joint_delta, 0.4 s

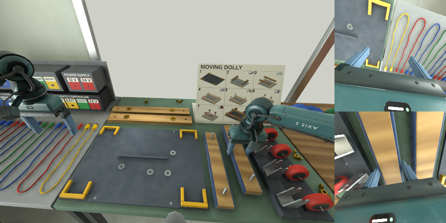R joints 84 52 -96 98 -96 80 -131, 474 -259 25, 0 0 -100, 4 100 0, 57. L joints 99 73 -90 104 -85 98 -148, 422 382 164, 0 0 -100, 0 100 0, 110. Torso joints 345. Base. Camera 117 4 481, 80 4 -60, 5 -100 0

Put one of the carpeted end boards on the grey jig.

R515504509507512520500490 L500500500500500499500500 B500500500
